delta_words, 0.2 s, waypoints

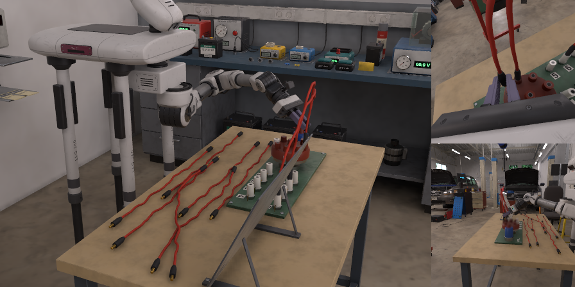R 325 580 1728, 61 58 -54, -68 3 -73, 14. Base. Camera 1566, 0 35 94, 100 0 0

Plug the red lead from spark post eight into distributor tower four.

R left 9 near 1 tipnear 3 ccw 3 tipright 2 close 14 B500500500
